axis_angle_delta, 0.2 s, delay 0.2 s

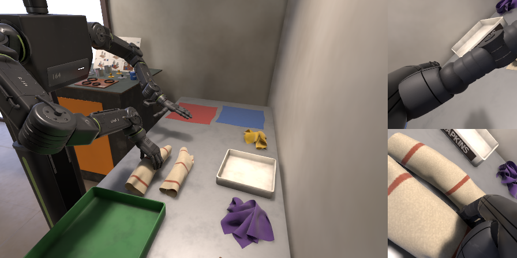R 422 -16 854, -14 0 -99, 99 1 -14, 56, tips 14 9 104, 17 79 107, 3 76 105, -10 74 102, -23 74 92. L 426 280 892, 31 -6 -95, -94 16 -31, 81, tips 102 -1 26, 23 -121 81, 4 -129 85, -14 -120 84, -32 -103 72. Base. Camera 755 -643 1383, -22 85 -48, 97 26 3

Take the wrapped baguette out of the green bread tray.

right position: -2.7 0.0 -1.0; rotation: 0.90 0.07 0.44 0.1; gripper: 4.1; thumb: 0.0 1.6 -0.2; index: 0.0 -0.3 0.1; middle: 0.1 -0.9 -0.1; ring: 0.0 -0.1 0.0
left position: 0.0 0.0 0.0; rotation: 0.22 -0.09 -0.97 0.1; thumb: 0.0 0.0 0.0; index: 0.0 0.0 0.0; middle: 0.0 0.1 0.0; ring: 0.0 0.0 0.0; little: 0.0 0.0 0.0
base: 0.0 0.0 0.0
